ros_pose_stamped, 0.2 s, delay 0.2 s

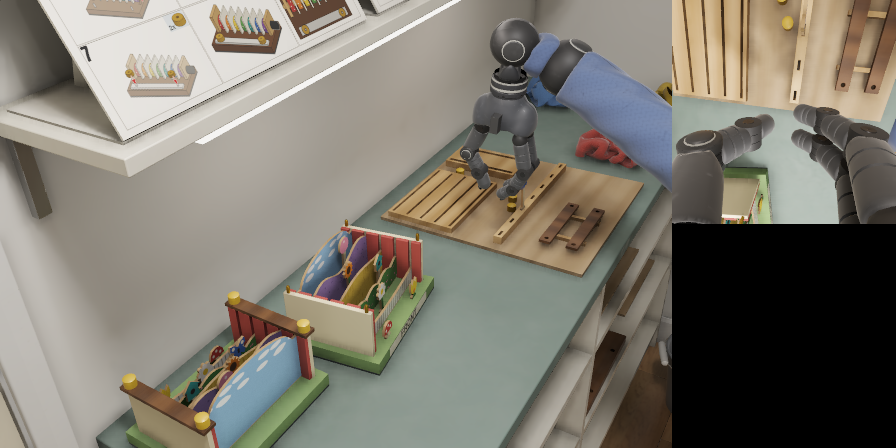R 515 -873 959, 4 -8 -100, -72 69 -9, 19, tips 0 -22 177, 15 19 178, -15 20 178. Base. Camera 970 213 1595, -12 -84 -52, -98 19 -7
pose: {position: {x: 0.5154, y: -0.8726, z: 0.9590}, orientation: {x: -0.393, y: 0.918, z: -0.046, w: 0.003}}
gripper: {position: 0.0189}
thumb: {thumb_x: 0.0000, thumb_y: -0.0219, thumb_z: 0.1770}
index: {index_x: 0.0152, index_y: 0.0195, index_z: 0.1778}
middle: {middle_x: -0.0152, middle_y: 0.0195, middle_z: 0.1780}
base: {forward: 0.0000, left: 0.0000, turn_left: 0.000}

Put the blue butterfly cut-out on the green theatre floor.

pose: {position: {x: 0.4480, y: -0.9342, z: 0.9590}, orientation: {x: -0.379, y: 0.925, z: -0.030, w: 0.000}}
thumb: {thumb_x: 0.0000, thumb_y: -0.0223, thumb_z: 0.1769}
index: {index_x: 0.0152, index_y: 0.0196, index_z: 0.1778}
middle: {middle_x: -0.0152, middle_y: 0.0196, middle_z: 0.1780}
